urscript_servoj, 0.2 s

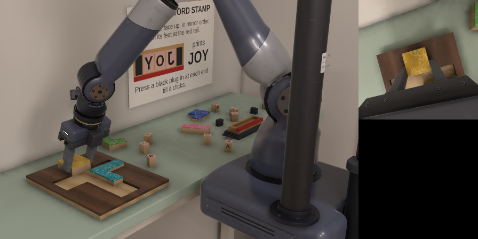R joints -41 41 100 -31 26 -117, 449 271 37, 36 2 -93, 7 -100 1, 54. Torso joints 494. Camera -434 845 496, 66 -68 -32, -72 -70 1
servoj([-0.7117, 0.7136, 1.7382, -0.5407, 0.4470, -2.0380])
rq_move(130)
set_torso([0.494])

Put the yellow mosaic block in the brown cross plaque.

servoj([-0.7114, 0.7162, 1.7365, -0.5411, 0.4474, -2.0382])
rq_move(95)
